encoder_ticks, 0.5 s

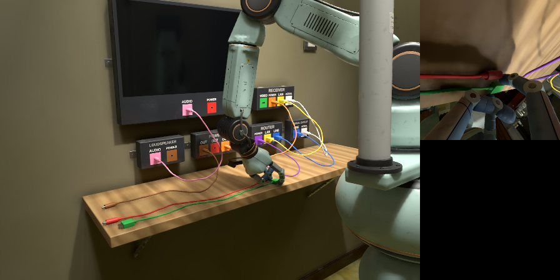R joints -31 51 118 126 -45 -6, 334 55 807, -1 -63 -78, -2 -78 63, 38, tips 0 28 102, 23 13 147, -23 13 147. Torso joints 312. Base. Camera -368 763 1171, 81 -54 -22, -56 -83 -1
1700,2630,3387,3484,1537,1977,38,0,28,102,23,13,147,-23,13,147,312,0,0,2048

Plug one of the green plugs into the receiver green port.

1701,2630,3387,3484,1537,1977,20,0,29,102,10,5,145,-9,5,145,312,0,0,2048
